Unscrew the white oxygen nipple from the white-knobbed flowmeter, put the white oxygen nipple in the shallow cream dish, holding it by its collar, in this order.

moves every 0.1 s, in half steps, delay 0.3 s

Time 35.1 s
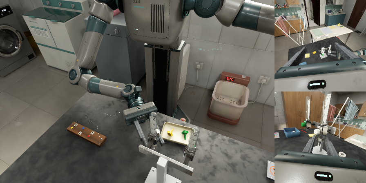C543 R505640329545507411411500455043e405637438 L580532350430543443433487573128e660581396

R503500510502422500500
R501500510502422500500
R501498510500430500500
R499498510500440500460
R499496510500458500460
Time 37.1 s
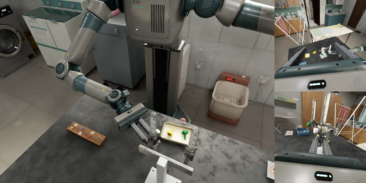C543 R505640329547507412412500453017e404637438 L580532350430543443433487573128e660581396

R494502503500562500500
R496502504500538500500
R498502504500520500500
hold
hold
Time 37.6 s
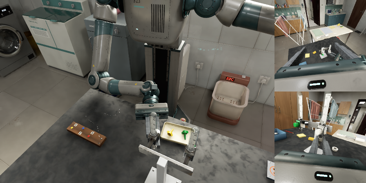C543 R503640329495507400400500505017e438654443 L580532350429543443433487573128e660580396

hold
R500502504502500500526
hold
hold
hold
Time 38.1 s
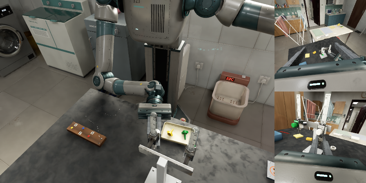C543 R503640329492507401400500508038e440655443 L580532350430543443433487573128e660580396

R500496504498494500500
R502494502498474500500
R504492502500450500500
R504492502500430500500
R506494505500418500500
R507498507500412500500
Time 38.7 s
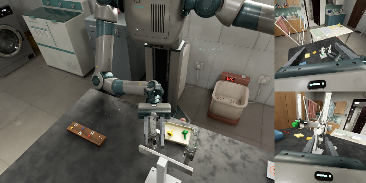C543 R504640329499507400400500501043e432653443 L580532350429543443433487573128e660580396

R507498509500410498500
R507498511500412498500
R505498511502414500500
R501496510502428500500
R499498510502442500460
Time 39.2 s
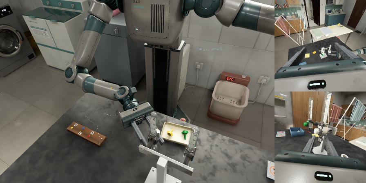C543 R506640329555506417417500445043e400633438 L580532350430543443433487573128e660581396

R499498510500464500460
R499496506500482500460
R500496504500494502491
R500496504500500500491
R500496504500500500491
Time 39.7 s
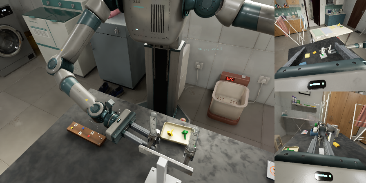C543 R506640331585507448448500414018e395620430 L580532350430543443433487573128e660581396

Re506510503
hold
R498496502500514500500
R498498500500536500500
R496496498500560500500
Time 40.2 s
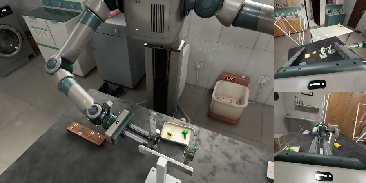C543 R506640331586507449449501414017e395621430 L580532350430543443433487573128e660581396

R494496497500570500500e531562533
R494496497500576500500
R494496497500578500500
R492496497500584500500
R492496499500586502500
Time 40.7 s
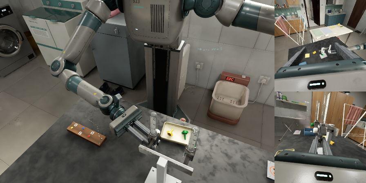C543 R505640330563507422422500437017e399632437 L580532351430543443433487573128e660581396

R492496499500588500500
R490498501502588500500
R492496503502584500500
R492496503502570500500
R495496506502550500526
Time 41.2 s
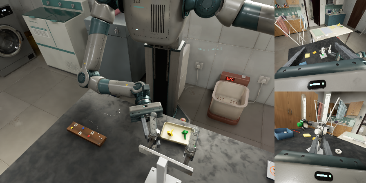C543 R504640329503506400400500497017e435652441 L580532350430543443433487573128e660580396

R498496504500526500500
hold
R498500502500502500500
R500498502500492500500
R504498500500470500500
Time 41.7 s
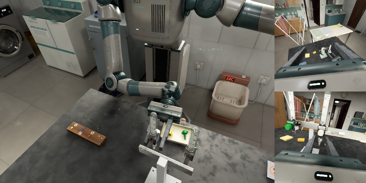C543 R502640330462507408408500538043e459654439 L580532350430543443433487573128e660580396

R504498498500444500500
R506498499500424500500e316480508
R508498503500412500500
R510498505500406500500
R509498507500404500500
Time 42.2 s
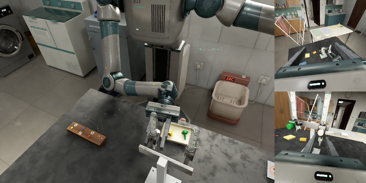C543 R503640329480507402402500520043e443654440 L581532350429543443433487573128e660580396

R511496507500406500500
R507498509500410500500e358380471
R505498509500414500500e399390465
R503500510500418500500
R503500510502420500500
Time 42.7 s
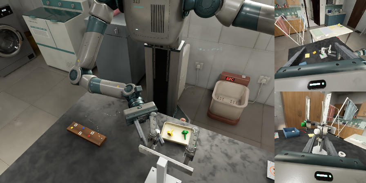C543 R505640329544507411410500455043e403635438 L580532350430543443433487573128e660581396

R503500510502422500500
R501498510502424500500
R499498510500434500500
R499498510500448502460
R499496508500468502460
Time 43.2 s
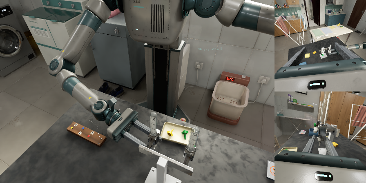C543 R507640331587506450450500413043e397621429 L580532350430543443433487573128e660581396

R499496506500484502471
hold
R500496502500504500500
R500496500500524500500
R498496498500548500500
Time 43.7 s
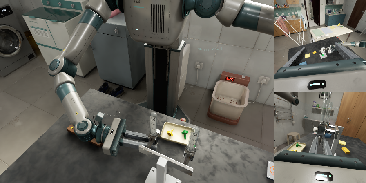C543 R506640332597507478478500402017e403617421 L580532350430543443433487573128e660581396

R496496496500566500500
R496496496500570500500
R494496495498570498500 L502500500
R494494497498570498500e511544533
R494494497498572498500e543570531
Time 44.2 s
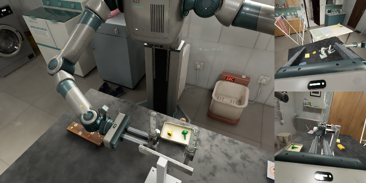C543 R506640331587508451451500413017e396622431 L580532351430543443433488574128e660581396

R496494498500576500500e588606538 L498498504
R494496497500580500500
R494496497500584500500
R492498499498584500500 L499496506
R494500501500572500500
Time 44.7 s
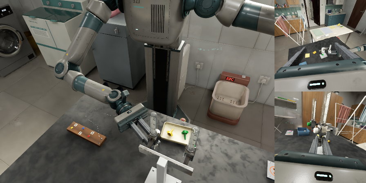C543 R505640330548507412412500452017e407639439 L580532350430543443433487573128e660581396

R494502501500554500500
R498502504500532500500
R498502504
L496498504
hold
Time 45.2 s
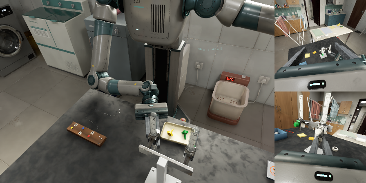C543 R503640329496507400400500504017e439654443 L581532350429543443433487573128e660580396

hold
R500502504500500500527
hold
hold
hold
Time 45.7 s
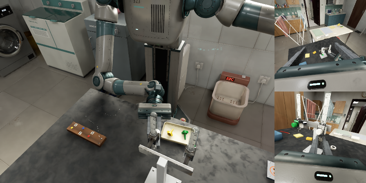C543 R503640329492507401400500508017e440655443 L580532350430543443433487573128e660580396

R500498502500496500500
R502494500500476500500
R504492500500452500500
R504492500498430500500
R506494505498418500500
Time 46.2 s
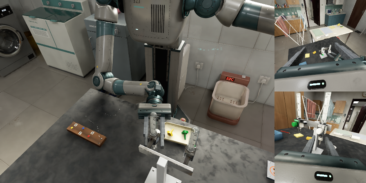C543 R504641329495507400400500505044e438654443 L580532350429543443433487573128e660580396

R507496507500412500500
R509498509500410500500
R507498509502412500500
R505498511502414500500
R501496510502426500500
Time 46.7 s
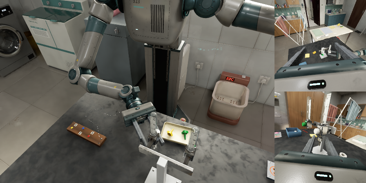C543 R505640329549507413413500451044e405638439 L580532351430543443433487573128e660581396

R499498510500442500460
R499498510500462500460
R499496506500482500476
hold
R498496504500500500500
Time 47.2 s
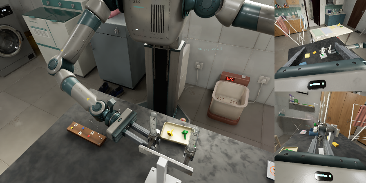C543 R506640331585507447447500415017e395621431 L580532350430543443433487573128e660581396

hold
Re504506502
hold
R498496502500510500500
R498498500500534500500
R496496498500556500500
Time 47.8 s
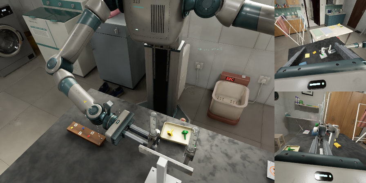C543 R506640331586507449449500414017e395621430 L580532350430543443433487573128e660581396

R494496497500572500500
R494496497500574500500e557580532
R492496499500580500500
R492496499500584500500
R492496499500586500500
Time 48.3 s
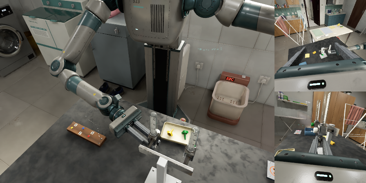C543 R506640330564507423423500436017e399631437 L580532351430543443433487573128e660581396

R492498501500588500500
R490498501500588500500 L499496506
R492500503500586500500
R491502505500570500500
R495504506502552500500 L498498502
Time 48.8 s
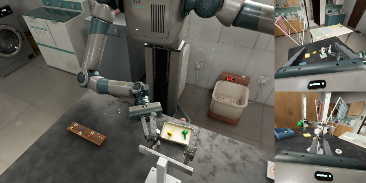C543 R504640329505507400400500495017e434652441 L580532350430543443433487573128e660580396

R497504506502528500500
L494498503
hold
hold
hold
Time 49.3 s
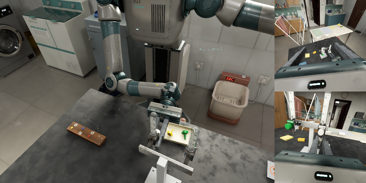C543 R502640329462507408407500538017e460654439 L580532350430543443433487573128e660580396

R500504504500500498526
hold
R500500504500500500500
L500496504
R502496502500494500500
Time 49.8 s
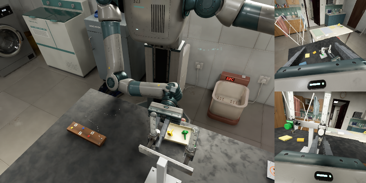C543 R502641330462507408408500538043e460655440 L580532350430543443433487573128e660580396

R502494500500474500500e438498499
R504490498500448500500
R504490500500426500500
R506492503500412500500
R508494505500406500500
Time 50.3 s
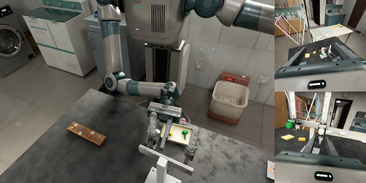C543 R503640329473507404404500527043e451655440 L581532350429543443433487573128e660580396

R509494507498404500500
R509496509498406500500
R507496511500410500500e350376470
R503496510500414500500e389382464
R501496510502418500500
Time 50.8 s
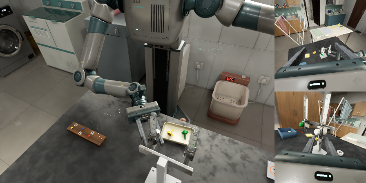C543 R505640329537506407407500462043e410641440 L580532350430543443433487573128e660580396

R501500510502420500500
R501500510502420500500
R499498510500422500500
R497496510500432500500e538456428
R497496510500446502460
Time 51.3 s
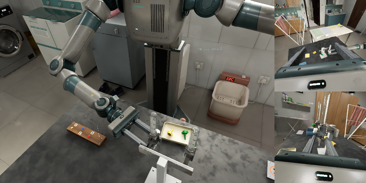C543 R506640331583506445445500417043e395623432 L580532350430543443433487573128e660581396

R499494508500466502460
R499494506500484502473
R500496504500496500500
R500496504500502500500
R500496502500518500500
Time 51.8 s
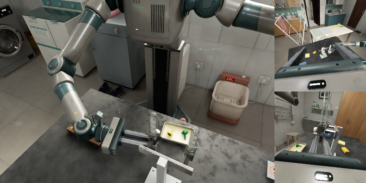C543 R506640332597507479479500402017e402616421 L580532350430543443433487573128e660581396

R498496500500536500500
R498496498500554500500
R496496498500564500500
R496496498500568500500
R496496500500568498500 L500500500
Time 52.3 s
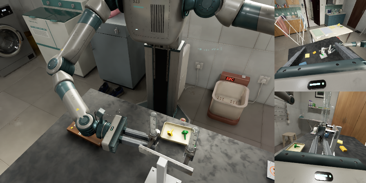C543 R506640331592507462462500408017e397619427 L580532351429543443433487574128e660581396

R496496500500568498500
R496496500500568500500e542556517
R496496500500568500500
R496498500500566500500 L497496506
R496500502500556500500
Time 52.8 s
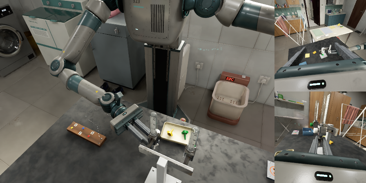C543 R505640331560507420420500440017e397628436 L580532350430543443433487573128e660581396

R496504504498544500500
R498504504498528500500
hold
L498498504
hold
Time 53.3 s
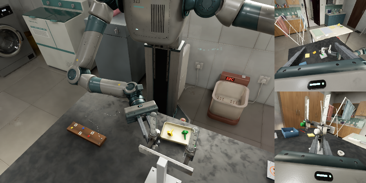C543 R504640330525507404403500475017e413642438 L580532350430543443433487573128e660580396

R500498502
hold
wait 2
R500496504
hold
hold
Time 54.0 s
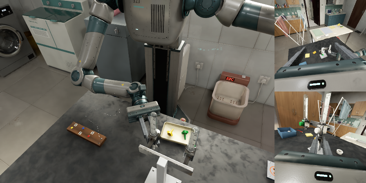C543 R504640331523507403403500477017e415643438 L580532350430543443433487573128e660581396

hold
R501506508502500500500
R500516514504498500500
R501520526510496501500
R502518536514494503500
R507512547519492506500
R512508554523488509500
R524506557529484511500
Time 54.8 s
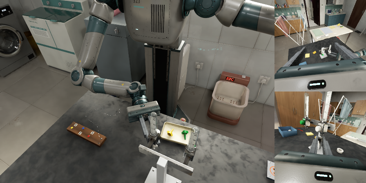C543 R504643333525510404403500475017e413643439 L580532350430543443433487573128e660581396

R536508558533480514500
R544510557537478516500
R550510556536476518500
R553510552536474518500
R557512550536474518500
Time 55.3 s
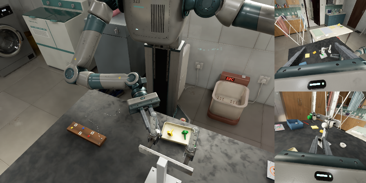C543 R509645344533530410406499465017e408634432 L580532350430543443433487573128e660581396

R557516550536474518500
R557522552536474520500
R555530554536476520500
R557538554536476520500
R555550554532478520500
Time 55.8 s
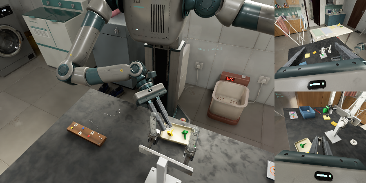C543 R521648355542556429414498449017e411620417 L580532350430543443433487573128e660581396

R549554548528482519500
R533540534519488514500
hold
hold
R498498504
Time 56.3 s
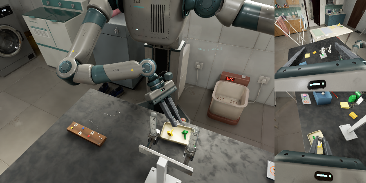C543 R532658365541577451424500435017e421612407 L580532350430543443433487573128e660580396

hold
hold
hold
R500518500e503518508
R500536498
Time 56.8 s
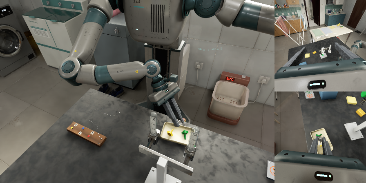C543 R533660367540579454425500434017e422611407 L580532350430543443433487573128e660580396

R500546498
R500542500
R500534500
R500528502
hold
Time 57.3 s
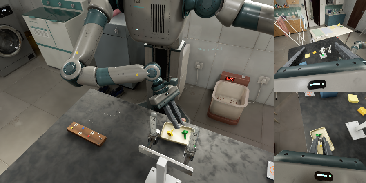C543 R533665366540579454425500434017e422615409 L580532350430543443433487573128e660580396

hold
R500500504
hold
hold
hold
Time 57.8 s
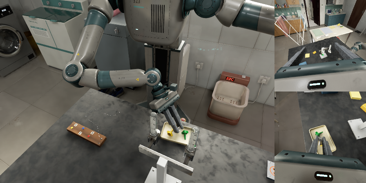C543 R534670366540579454425500434017e422617410 L580532350430543443433487573128e660580396

hold
R498498502
R498498504
hold
hold
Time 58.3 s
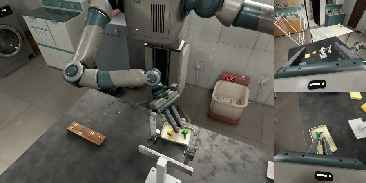C543 R534670366540579454425500434017e422618410 L580532350430543443433487573128e660580396

hold
R500498502498500500510
R500498502498500500507
hold
R498498502
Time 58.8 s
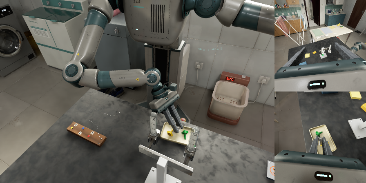C543 R533670366540579454425500434017e422618410 L580532350430543443433487573128e660580396

R498496502
R498484502
R498468504
R497452506500500498500
R495440510498500498500
